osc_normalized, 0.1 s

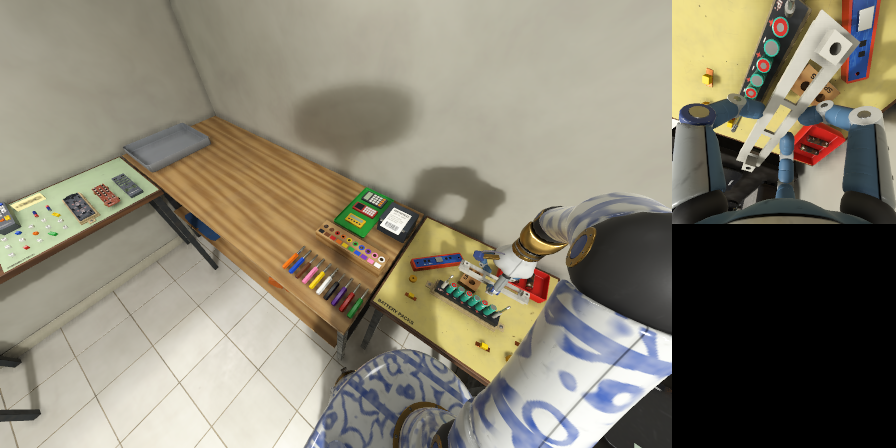R 496 5 906, 1 -1 -100, 100 -1 1, 36, tips 0 -31 133, 19 15 131, -18 15 131. Base. Camera 1 197 1505, 51 38 -77, 59 -81 0

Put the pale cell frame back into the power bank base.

[-0.013, 0.021, -0.002, 0.000, 0.000, 0.000, 0.70, 0.000, 0.000, 0.000, 0.000, 0.000, 0.000, 0.000, 0.000, 0.000, 0.000, 0.000, 0.000]
